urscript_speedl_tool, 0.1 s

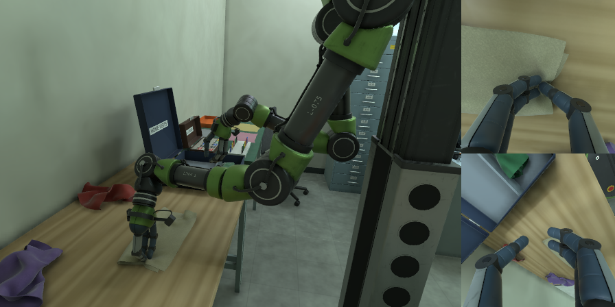R -60 354 1037, -33 94 -2, 63 21 -75, 30, tips 0 -24 146, 12 23 146, -12 23 147. L -211 519 664, 0 100 0, -17 0 -99, 0, tips 0 10 144, 12 -3 146, -12 -2 146. Base. Camera 1356, 1 31 95, 100 -5 0

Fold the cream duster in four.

speedl(in_tool([0.000, 0.000, 0.000, 0.00, 0.00, 0.00]), a=5) # right
rq_move(194) # right
set_thumb([0.000, 0.000, 0.000]) # right
set_index([0.000, 0.000, 0.000]) # right
set_middle([0.000, 0.000, 0.000]) # right
speedl(in_tool([0.002, 0.004, 0.001, 0.00, 0.00, 0.00]), a=5) # left
rq_move(255) # left
set_thumb([0.000, 0.000, 0.000]) # left
set_index([0.000, 0.000, 0.000]) # left
set_middle([0.000, 0.000, 0.000]) # left
set_base([0.000, 0.000, 0.00])
